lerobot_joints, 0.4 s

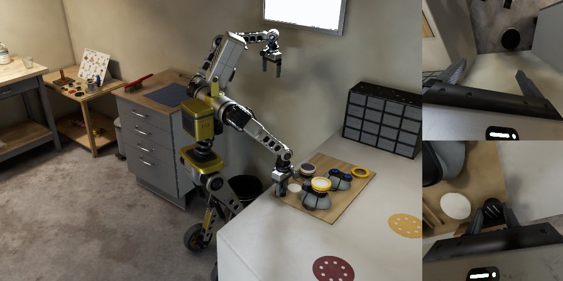R joints 45 139 -92 130 -83 44 63, 93 -498 31, 0 0 -100, -97 -24 0, 42. L joints 143 7 -122 64 -34 97 -134, 444 47 372, 0 0 -100, 0 100 0, 110. Torso joints 402. Base. Camera -898 -1607 1160, 43 75 -50, 86 -51 -4
{"right_j1.pos": 45.4, "right_j2.pos": 138.9, "right_j3.pos": -92.1, "right_j4.pos": 129.9, "right_j5.pos": -82.8, "right_j6.pos": 44.5, "right_j7.pos": 63.3, "right_grip.pos": 38, "left_j1.pos": 143.1, "left_j2.pos": 7.0, "left_j3.pos": -121.9, "left_j4.pos": 64.5, "left_j5.pos": -34.5, "left_j6.pos": 97.4, "left_j7.pos": -134.4, "left_grip.pos": 100, "t1.pos": 402.2, "forward.pos": 0.0, "left.pos": 0.0, "turn_left.pos": 0.0}

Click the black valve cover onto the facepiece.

{"right_j1.pos": 47.1, "right_j2.pos": 143.9, "right_j3.pos": -86.2, "right_j4.pos": 130.7, "right_j5.pos": -76.3, "right_j6.pos": 51.3, "right_j7.pos": 56.6, "right_grip.pos": 29, "left_j1.pos": 143.1, "left_j2.pos": 6.9, "left_j3.pos": -121.9, "left_j4.pos": 64.3, "left_j5.pos": -34.5, "left_j6.pos": 97.5, "left_j7.pos": -134.4, "left_grip.pos": 100, "t1.pos": 401.5, "forward.pos": 0.0, "left.pos": 0.0, "turn_left.pos": 0.0}
